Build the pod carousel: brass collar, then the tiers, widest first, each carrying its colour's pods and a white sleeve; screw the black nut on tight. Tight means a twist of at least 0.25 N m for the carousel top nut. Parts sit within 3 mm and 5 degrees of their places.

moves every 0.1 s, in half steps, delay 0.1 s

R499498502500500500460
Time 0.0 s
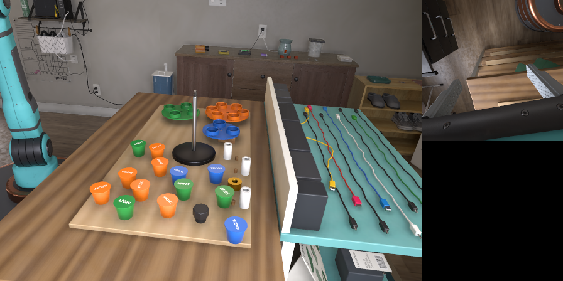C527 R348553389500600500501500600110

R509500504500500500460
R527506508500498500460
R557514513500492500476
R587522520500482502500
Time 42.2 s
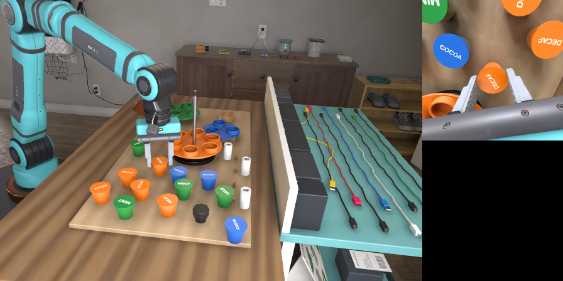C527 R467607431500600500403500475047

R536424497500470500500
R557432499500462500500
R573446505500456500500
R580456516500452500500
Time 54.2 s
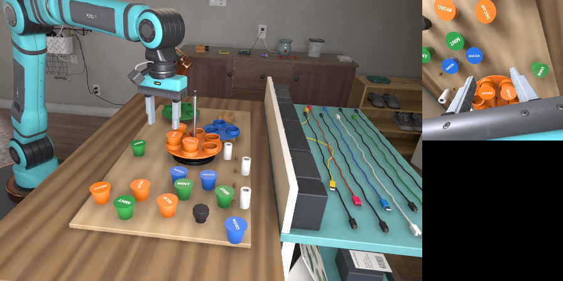C527 R472580423500600500408500538058

R520564368498532500500
R520566370500530500500
R518568378500526500500
R516568393500518500500
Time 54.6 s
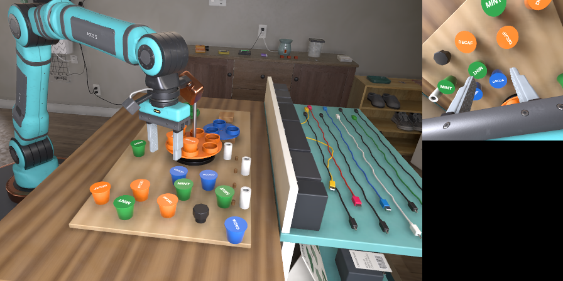C527 R476590403500600501415499553058

R510560422
R506550449
R502530475498502499500
hold
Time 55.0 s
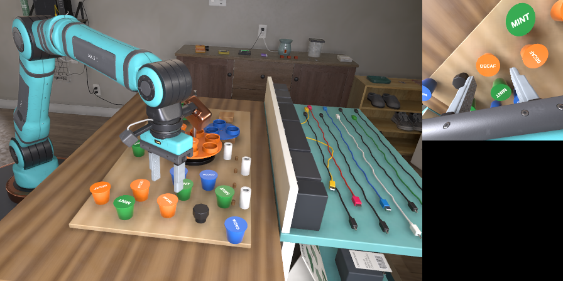C527 R478600391499600501419499558058

hold
hold
R498498500
hold
R498500500
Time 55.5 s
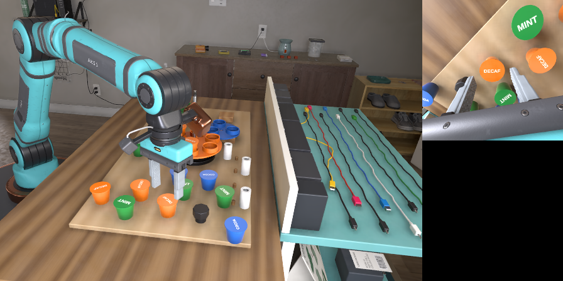C527 R478601390500600500419500558058

R498510500
R498524500
R498536500
R498542500
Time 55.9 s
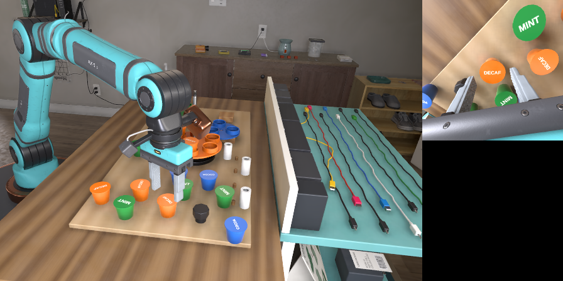C527 R478604390500600500419500558058

R499536502
R499524502500500500497
R499514502
R499506502500500500497
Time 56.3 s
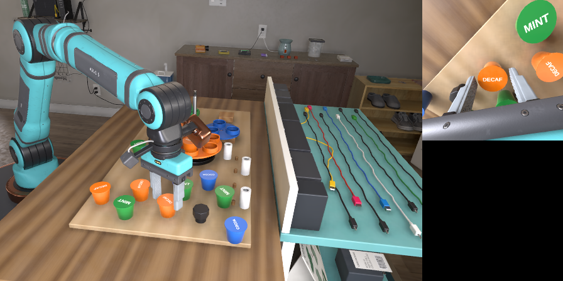C527 R478609390500600500419500558055

hold
R499500502500500500497
hold
R498498500500500500497
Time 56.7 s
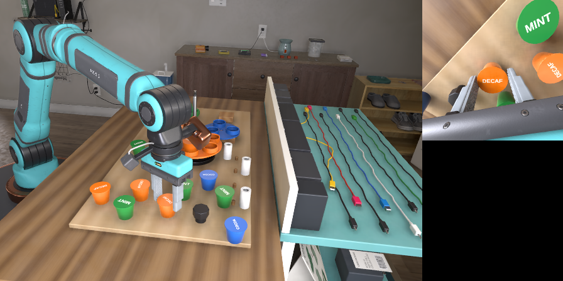C527 R478610390500600500419500558049

hold
R498496500500500500497
R499494502
R499480502
R501460504
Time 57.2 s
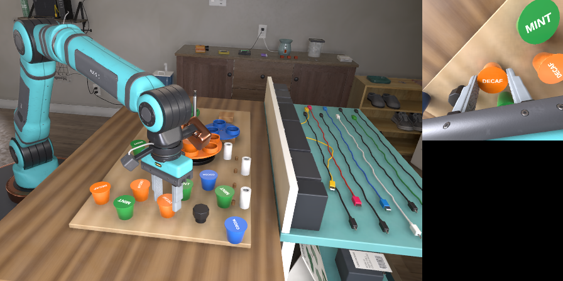C527 R478610390500600500419500558046

R509434512500504500500
R518416524500510500500
R537410545500518500500
R554416563500526500500
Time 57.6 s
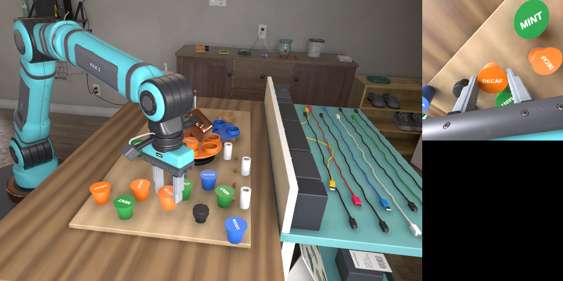C527 R480601391500600500420499560046

R573432583498534500500
R585450597498538500500
R593468607500540500500
R597480613500542498500
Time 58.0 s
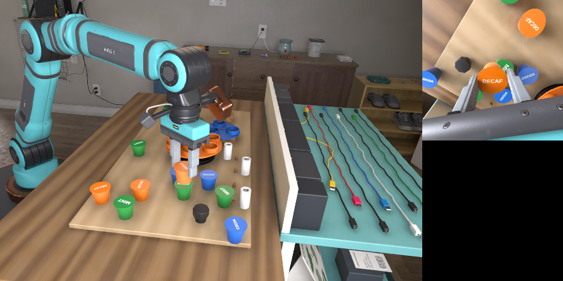C527 R490591403499600500432500573046

R596488617500542498500
R590490620500542498500
R578490627500540498500
R560490632500540498500
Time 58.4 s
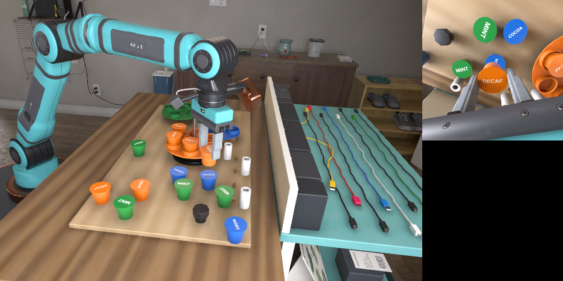C527 R504590420499600500449500586046

R529490631500538500500
R497492624502536500500
R466500615502530500500
R450510602501524498500
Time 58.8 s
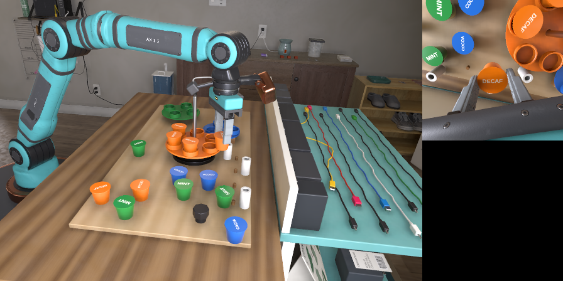C527 R509589439499600500467500594046

R453520579
R465528553
R480524527500502500500
hold
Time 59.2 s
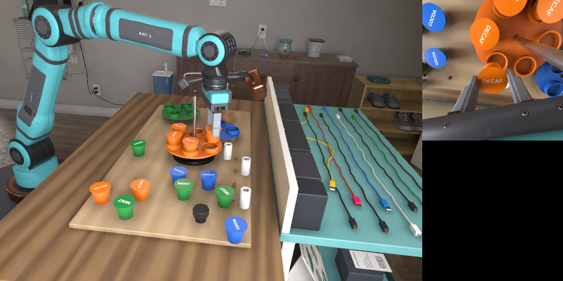C527 R502592451500600500475500597046

hold
hold
hold
R499496502
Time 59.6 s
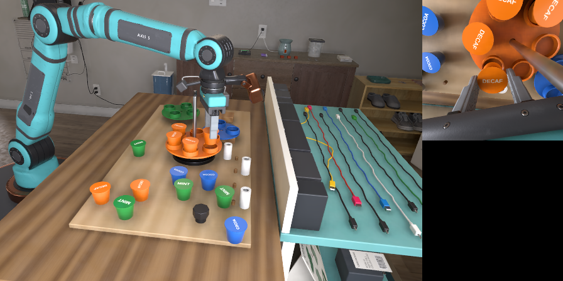C527 R502594452500600500475500597046

R499498502
R499504502
R499514504
R499522504
R499528502
R499526502
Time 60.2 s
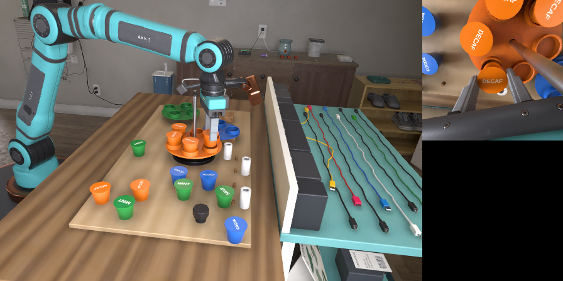C527 R502597452500600500475500597046

R498520500500502500507
R499512502
hold
hold
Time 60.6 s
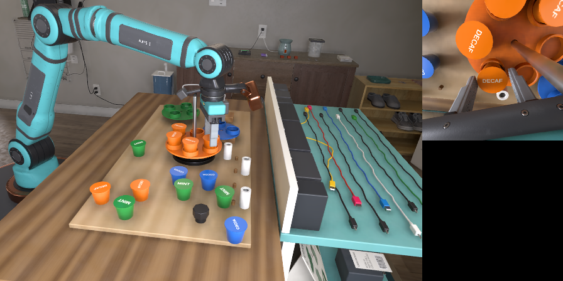C527 R502600452500600500476500597053

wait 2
R498480500
R498460500
R498428499500498500500
R495404495
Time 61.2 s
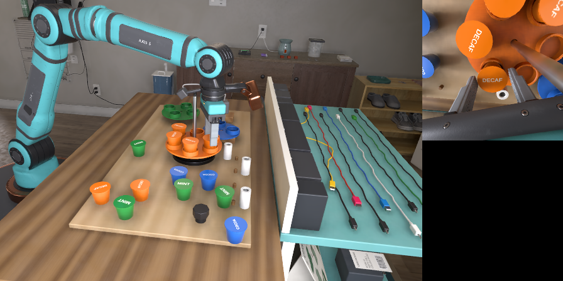C527 R502597452500600500476500597053

R493396481500494498500
R489404464500490500505
R483434436500486500500
R474468416500484500500
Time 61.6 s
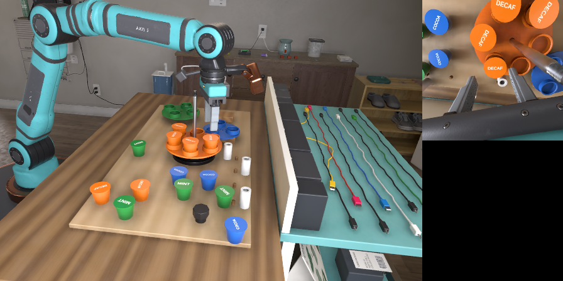C527 R501583449500600500473500596058

R455502398500482500500
R433522393500480500500
R413532393498478500500
R400536400498478500500
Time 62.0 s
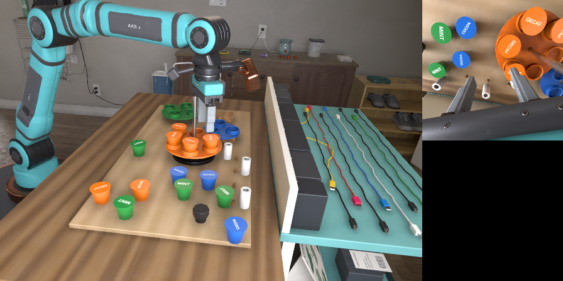C527 R495583434500600501464499593058

R391536407498478500500
R386538412500478500500
R383540415500478500500
R383544417500478500500
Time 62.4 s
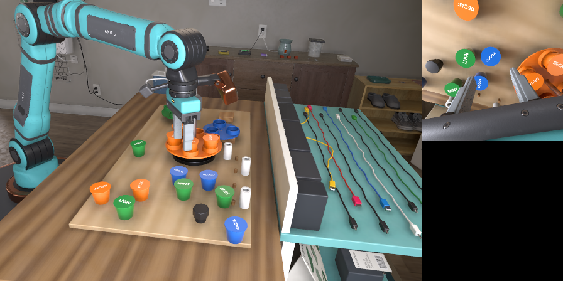C527 R480589419500600500453500588058

R391546423498482500500
R402548433498486500500
R426548450
R449540467
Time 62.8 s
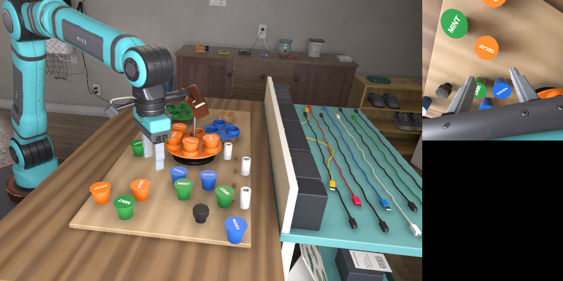C527 R464596407500600500445500583058

R472526484
hold
R494502499500500500500
hold
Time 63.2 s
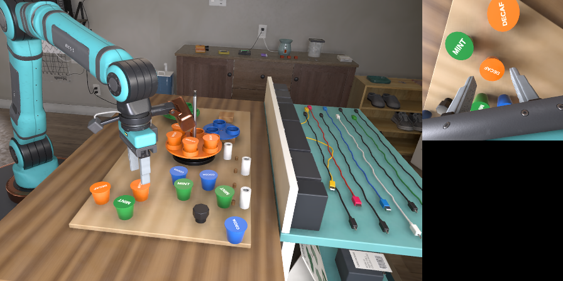C527 R459601404500600500444500583058

hold
R498512500
R500526500
R500540500
R500544502
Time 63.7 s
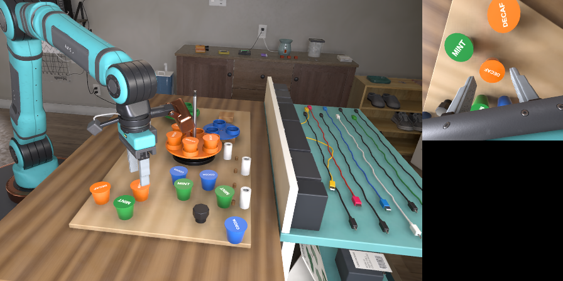C527 R459603404500600500444500583058

R499536502
R499524502500500500497
hold
R498506500500500500497
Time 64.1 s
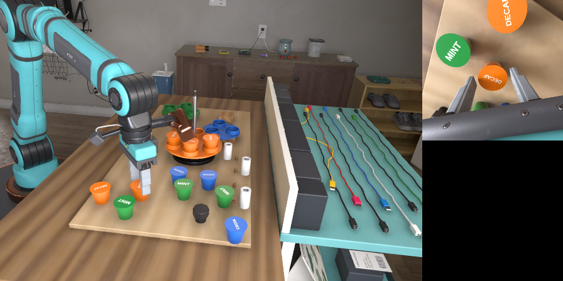C527 R459609404500600500444500583055

hold
R498500500500500500497
hold
R499498502500500500497
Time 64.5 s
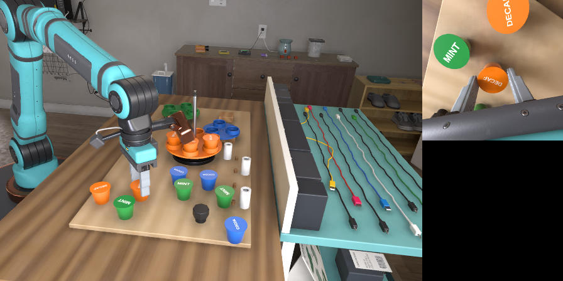C527 R459610403500600500444500583049

hold
R499498502500500500497
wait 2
R501480504
R509460510
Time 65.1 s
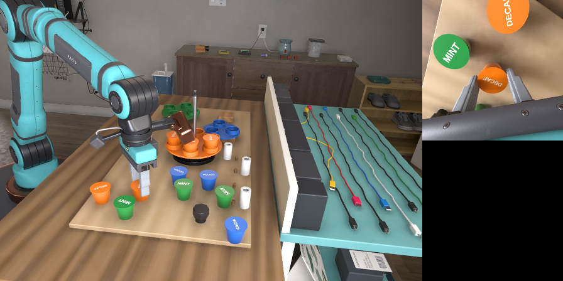C527 R460610404500600500444499583047

R529436526500496498500
R553422543500492498500
R578416561500488500500
R596416574500482500500
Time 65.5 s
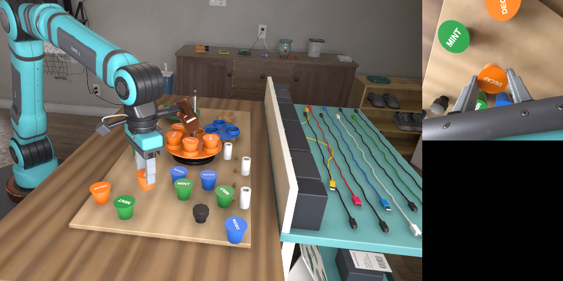C527 R466600408500600500442500581047

R608418583500480500500
R614420588500476500500
R616422590500476500500
R614422590500476500500
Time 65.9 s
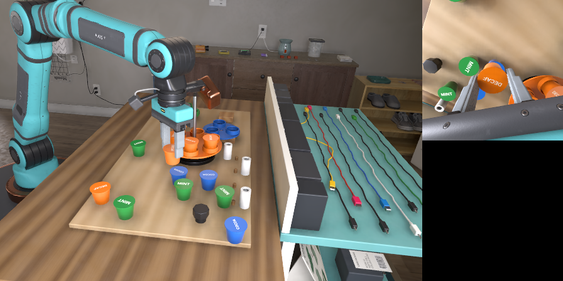C527 R482588421500600500433500574047

R614424592500476500500
R612428597500478498500
R604434607500476498500
R591444616500478498500
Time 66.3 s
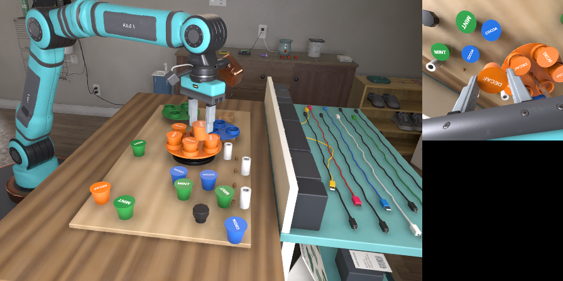C527 R499578435500600500424500565047

R563460625500478500500
R534482632500480500500
R504516629502480500500
R484546621502482500500
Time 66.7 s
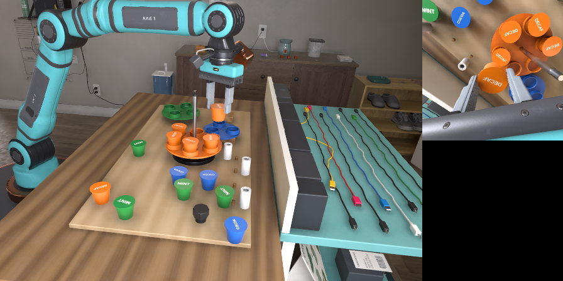C527 R507574454500600499418500557047

R478580596502486500500
R480602571
R485598543
R491580523500498500500
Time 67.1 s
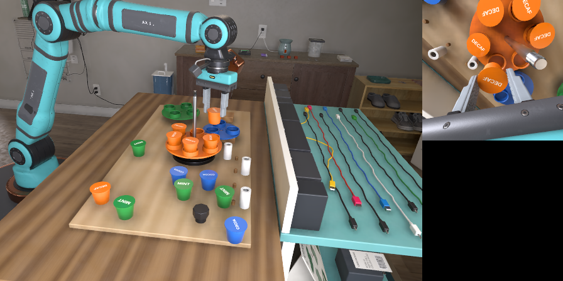C527 R504587466500600500414500552047

R495548512
hold
hold
hold
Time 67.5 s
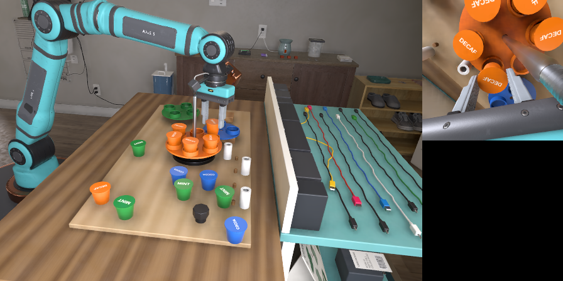C527 R503594467499600500414500551047

hold
R498504500
R499512502500500498500
R499522502
R499528502
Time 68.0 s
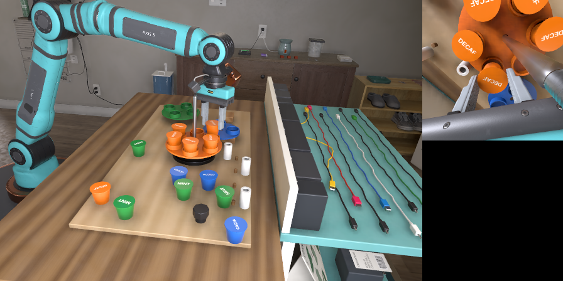C527 R503595467500600500414500551047

R499526502
R498522500500500500507
hold
hold
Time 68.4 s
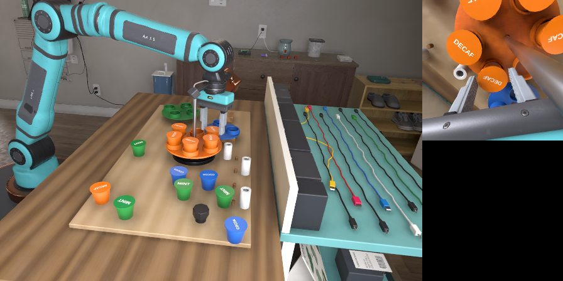C527 R503599467500600500414500551054

R499500502
R499498502
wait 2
R499478502
R496458501
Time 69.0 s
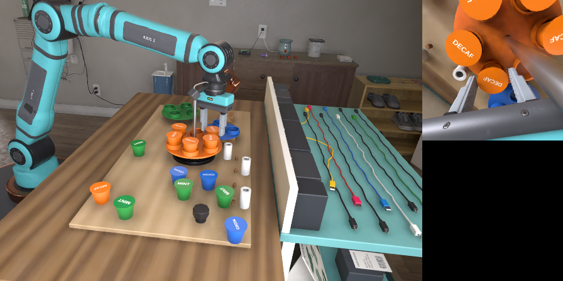C527 R503600467500600500414500551054

R489426498
R478400493
R453388484500502500500
R430388474500502500505
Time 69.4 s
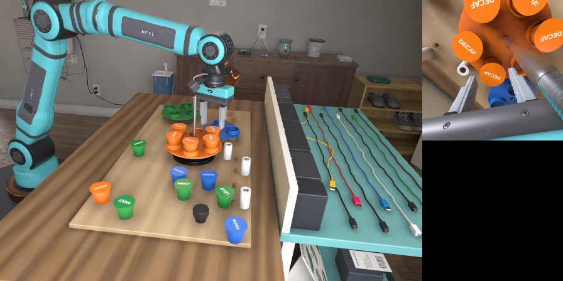C527 R502590466500600500414500551054

R402410460500504500500
R384432445
R376460429500504500500
R377482416500504500500
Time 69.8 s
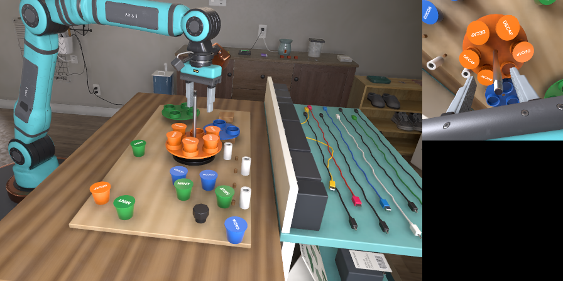C527 R488577460501600500415500552059

R382500403
R389514395500504500500
R393522390498504500500
R399530386498504500500
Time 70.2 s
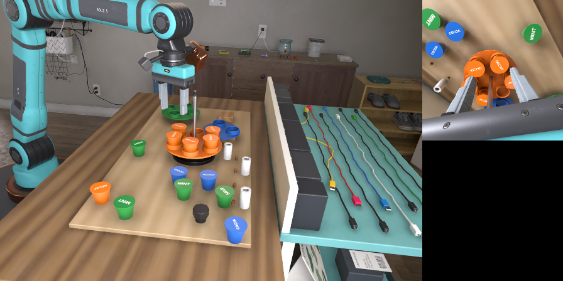C527 R471577445501600501416500554059

R402534383499504502500
R404534383499504502500
R406536381498506500500
R406538383
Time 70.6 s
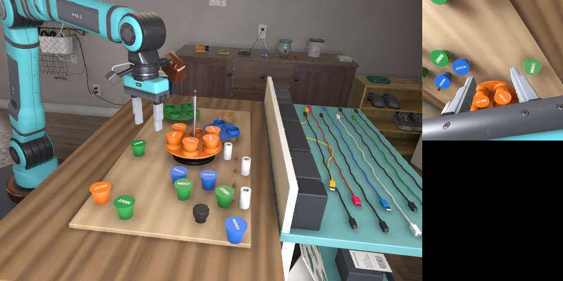C527 R457582427500600500417500556059

R407544385500504500500
R410550388500504500500
R418562398
R430570414
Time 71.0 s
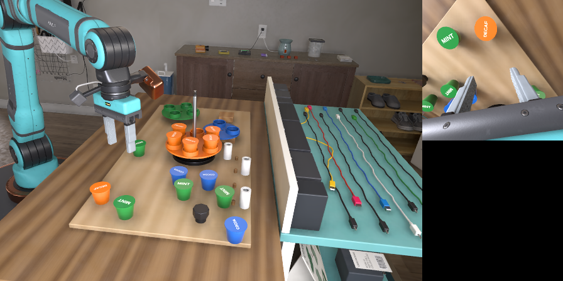C527 R444589410501600501418500558059

R451568440
R469558464
R484536483
hold
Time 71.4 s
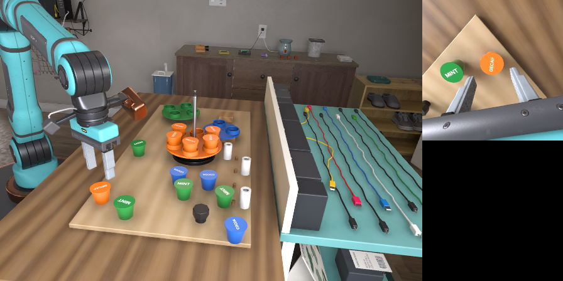C527 R437599400501600501419500558059

R496504499
hold
hold
hold
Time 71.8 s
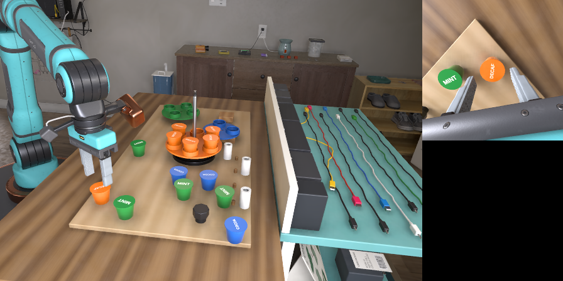C527 R436601399500600500419500558059

R500512502
R500526502
R500540502
R499544502
R499536502
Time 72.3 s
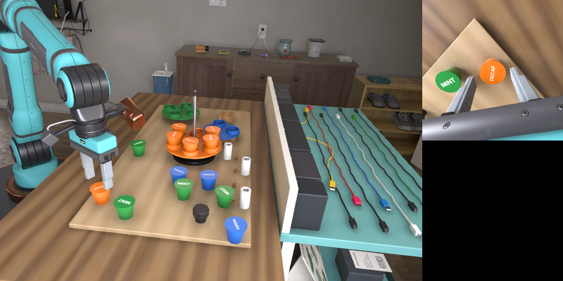C527 R437605399500600500419500558059

R499524502498500500497
R499514502498500500496
R499506502500500500497
R499502502
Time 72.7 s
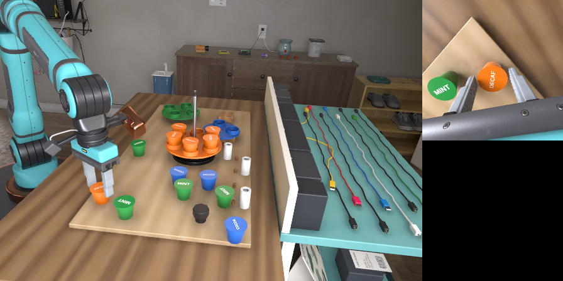C527 R437609399500600500419500558053

R499500502500500500497
hold
R499498502500500500497
hold
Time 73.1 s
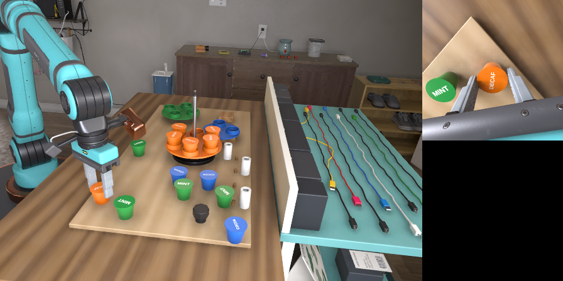C527 R437610399500600500419500558047

R498496500500500500497
hold
hold
R499480504
R503464512
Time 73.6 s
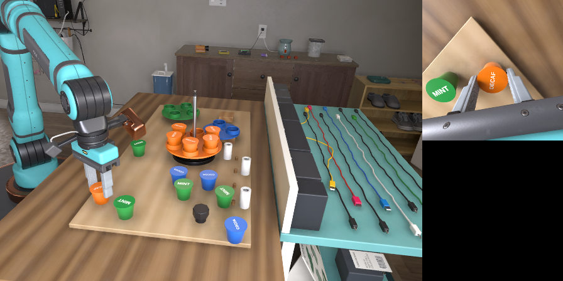C527 R437610399500600500419500558047

R510444533
R520434559
R531428587
R540426608
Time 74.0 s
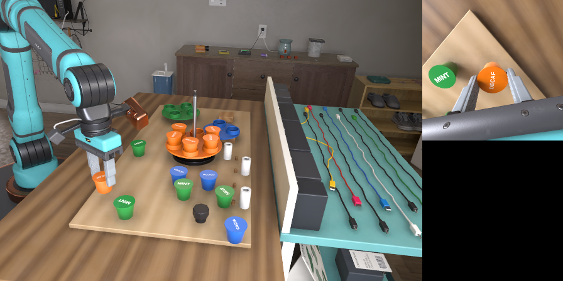C527 R439601406500600500419500558047

R545430621
R547434629
R548436632
R549438634
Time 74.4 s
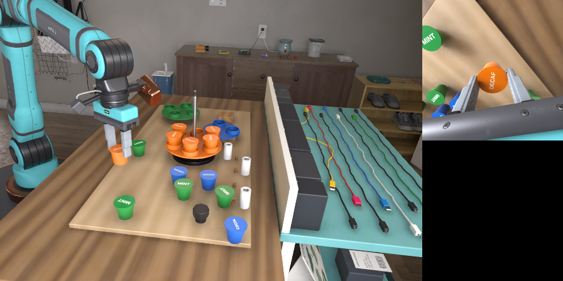C527 R446591424500600499419500558047

R549438634
R549440634
R549440634
R552440632
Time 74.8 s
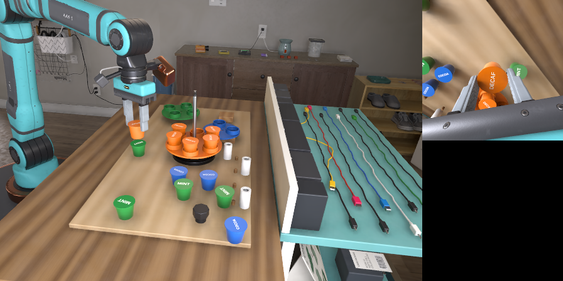C527 R453583444500600499419500558047

R556442631
R566446628
R578456621
R594468609
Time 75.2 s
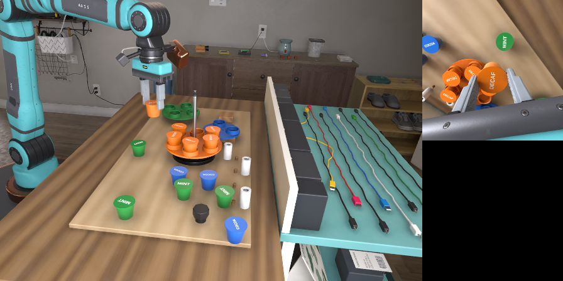C527 R462575463500600499419500558047

R609484585
R618504564
R617534542
R607562528
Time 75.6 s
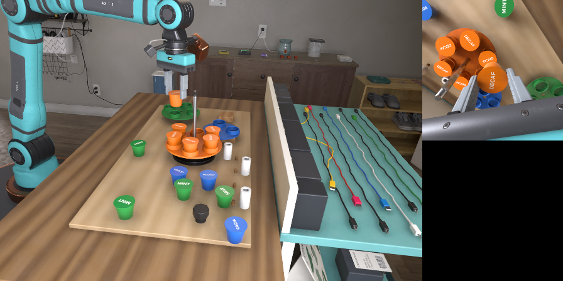C527 R479574474500600500419500558047

R584586517
R558598511
R532588507
R515570505
